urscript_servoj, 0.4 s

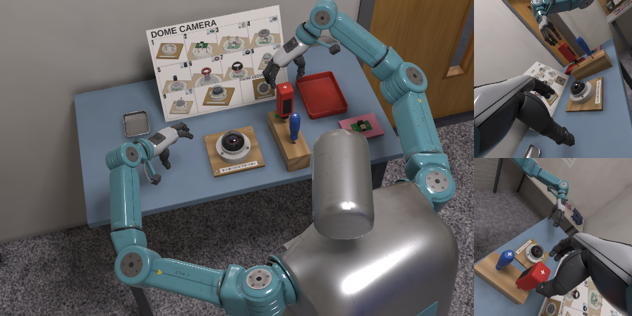R joints 110 32 -66 63 108 -90 -37, 595 -169 258, 0 0 -100, 26 97 0, 61, tips 15 9 124, 24 85 125, 7 85 125. L joints 86 45 -58 76 114 -62 -47, 622 178 151, 14 -35 -93, -35 86 -37, 90, tips 15 6 125, 24 -99 126, 6 -100 125. Torso joints 225. Base. Camera -343 524 1487, 51 -28 -81, -53 -85 -4
servoj([1.9165, 0.5536, -1.1463, 1.1051, 1.8785, -1.5747, -0.6536]) # right
rq_move(93) # right
set_thumb([0.015, 0.009, 0.124]) # right
set_index([0.024, 0.085, 0.125]) # right
set_middle([0.007, 0.085, 0.125]) # right
servoj([1.4928, 0.7769, -1.0198, 1.3279, 1.9884, -1.0874, -0.8117]) # left
rq_move(15) # left
set_thumb([0.015, 0.006, 0.125]) # left
set_index([0.024, -0.099, 0.126]) # left
set_middle([0.006, -0.100, 0.125]) # left
set_torso([0.225])
set_base([0.000, 0.000, 0.0000])

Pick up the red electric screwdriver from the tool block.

servoj([1.8705, 0.5758, -1.1452, 1.1514, 1.8648, -1.5405, -0.6538]) # right
rq_move(137) # right
set_thumb([0.015, 0.021, 0.123]) # right
set_index([0.024, 0.076, 0.125]) # right
set_middle([0.007, 0.077, 0.124]) # right
rq_move(17) # left
set_thumb([0.015, 0.005, 0.124]) # left
set_index([0.024, -0.099, 0.125]) # left
set_middle([0.006, -0.100, 0.126]) # left
set_base([0.000, 0.000, -0.0001])
